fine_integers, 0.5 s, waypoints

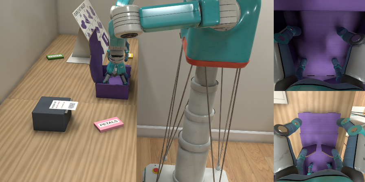R 418 -130 887, -1 -12 -99, -73 68 -7, 95, tips 0 -54 123, 54 0 124, 0 54 124, -54 0 123. L 407 86 814, 1 -1 -100, 69 73 0, 95, tips 0 54 123, 55 0 122, 0 -54 123, -54 0 123. Base. Camera 282 1343 1433, 2 -89 -45, -100 -5 6
41762,-12990,88704,12276,-28276,1577,9472,0,-5422,12314,5379,0,12366,0,5390,12361,-5368,0,12335,40656,8640,81428,11553,29065,-150,9465,0,5426,12324,5539,0,12157,0,-5379,12265,-5397,0,12302,0,0,0

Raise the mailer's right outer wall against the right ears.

41538,-12492,86582,12157,-28333,1557,9508,0,-5393,12350,5414,0,12363,0,5425,12358,-5403,0,12332,40572,8748,80594,11479,28970,-195,9554,0,5436,12326,5335,0,12483,0,-5477,12363,-5361,0,12274,0,0,2
